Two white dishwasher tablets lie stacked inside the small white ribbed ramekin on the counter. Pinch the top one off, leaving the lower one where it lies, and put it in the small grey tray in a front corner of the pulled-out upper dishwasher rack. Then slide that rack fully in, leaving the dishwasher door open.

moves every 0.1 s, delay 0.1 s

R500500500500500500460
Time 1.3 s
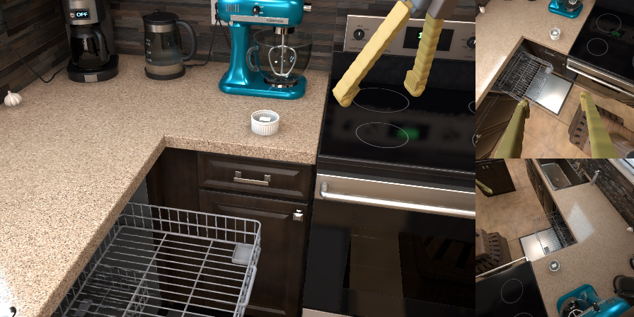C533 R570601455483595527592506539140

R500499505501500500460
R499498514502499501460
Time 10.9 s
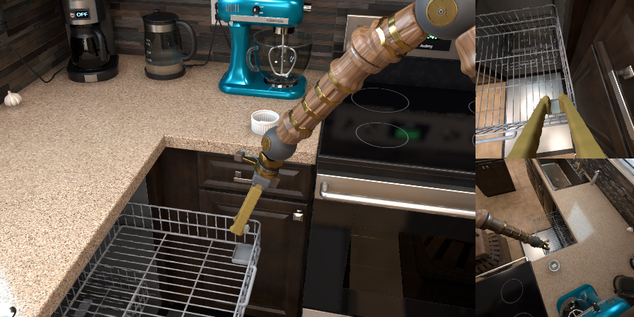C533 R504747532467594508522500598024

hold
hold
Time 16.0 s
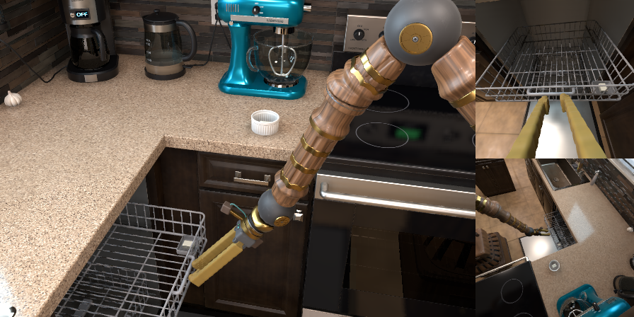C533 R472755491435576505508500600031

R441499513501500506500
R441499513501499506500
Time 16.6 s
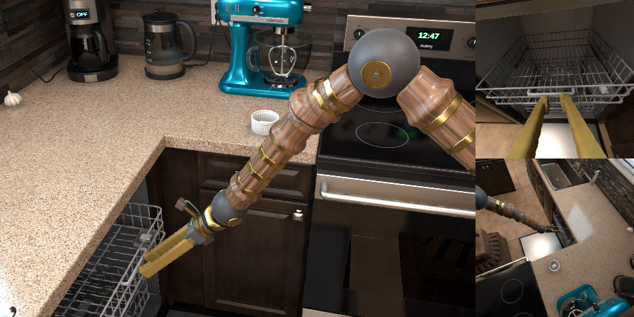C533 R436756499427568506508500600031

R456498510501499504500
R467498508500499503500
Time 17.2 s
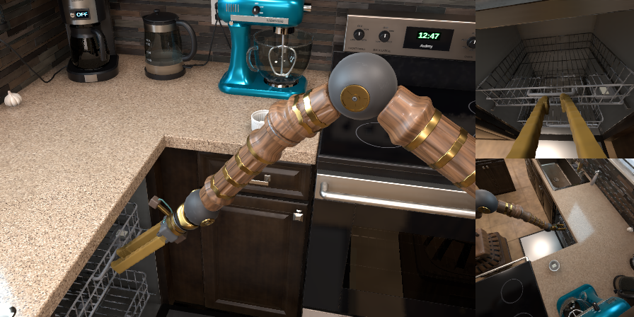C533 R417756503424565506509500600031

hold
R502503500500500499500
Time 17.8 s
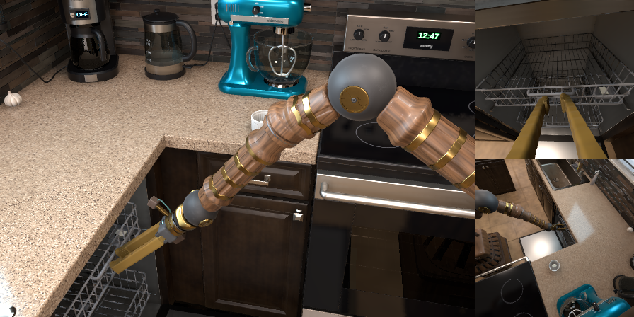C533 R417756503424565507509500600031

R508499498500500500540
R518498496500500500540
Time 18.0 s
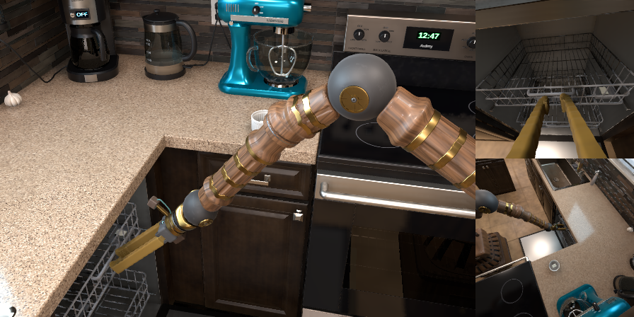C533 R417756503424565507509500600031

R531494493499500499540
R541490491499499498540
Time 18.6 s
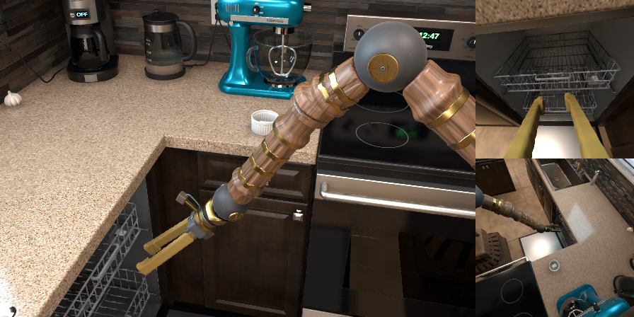C533 R439750499426567506508500600057

R510496497500500498540
R503498499500500499540
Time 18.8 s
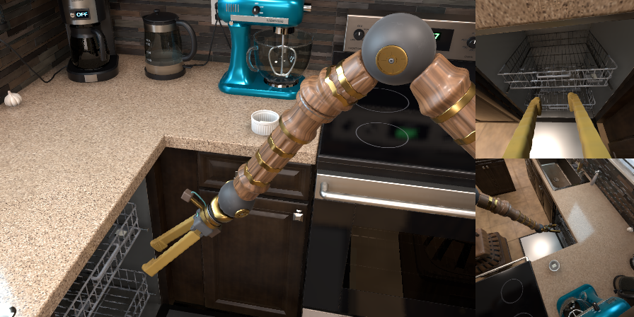C533 R443748498427568505508500600075

R501500499500500499540
R500500500500500499540
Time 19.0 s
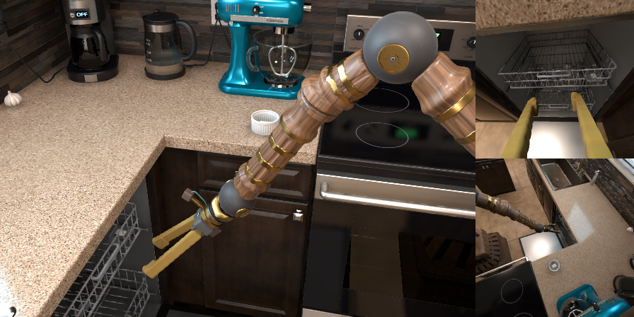C533 R444747497428569506508500600098

R500500500500500500538
hold
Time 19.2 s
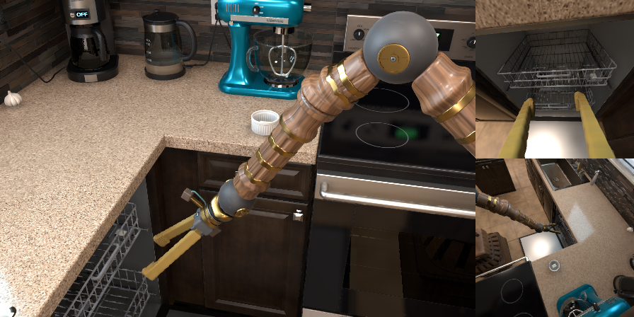C533 R444747498428569506508500600116

hold
hold
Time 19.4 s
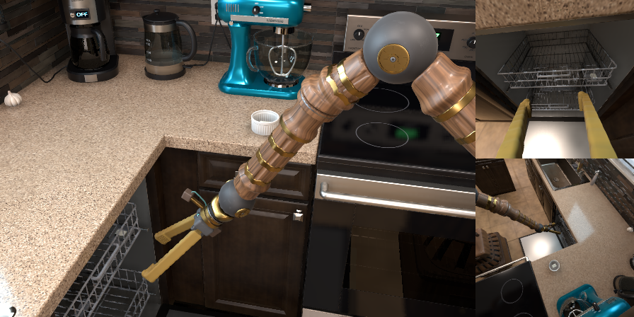C533 R444747497428569506508500600134

hold
hold
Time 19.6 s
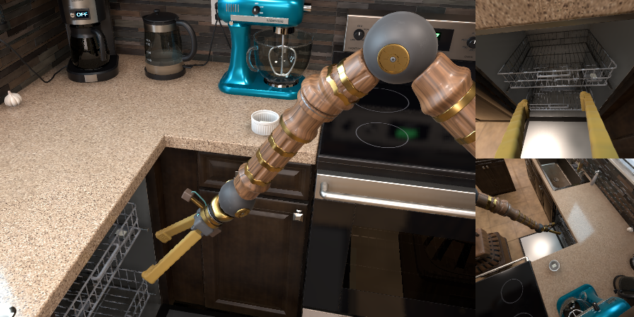C533 R444747497428569506508500600140

hold
hold
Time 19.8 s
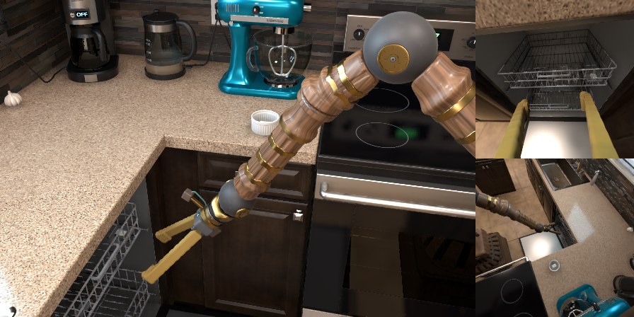C533 R444747497428569506508500600140

hold
hold
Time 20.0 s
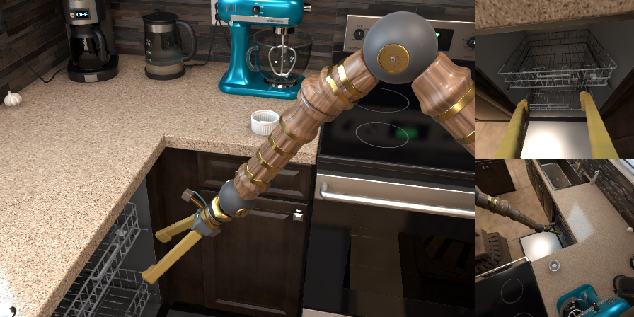C533 R444747497428569506508500600140

hold
hold
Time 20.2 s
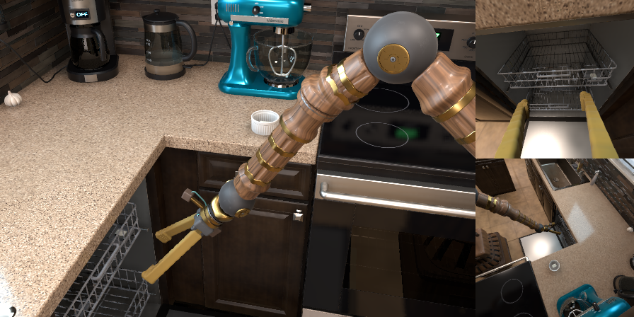C533 R444747497428569506508500600140

done
